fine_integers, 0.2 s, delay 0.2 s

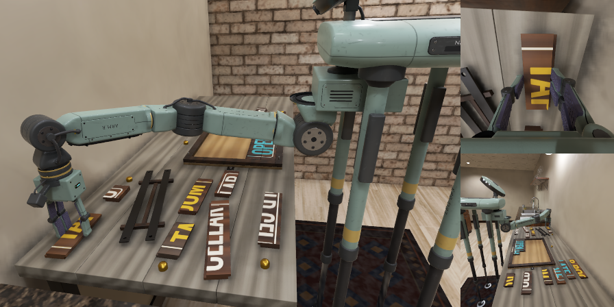R 793 353 27, 0 0 -100, 100 4 0, 48. Base. Camera 301 844 479, 18 -89 -42, -98 -18 -4
79341,35281,2716,-21781,-22563,-21,4803,0,0,0

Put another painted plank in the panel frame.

78745,34448,5899,-21774,-22572,-21,3838,0,-2,0
